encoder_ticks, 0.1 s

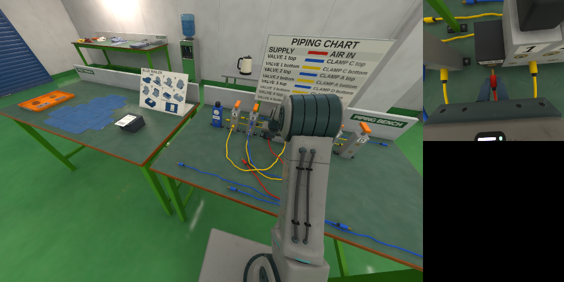R joints -14 33 -16 95 12 29 -1, 690 17 60, 42 -4 -91, -9 -100 0, 13. Torso joints 440. Base. Camera 3 173 607, 70 20 -69, 27 -96 0
1886,2425,1864,3123,2180,2380,2037,13,440,0,0,2048

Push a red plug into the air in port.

1889,2435,1866,3107,2181,2385,2036,0,440,0,0,2048
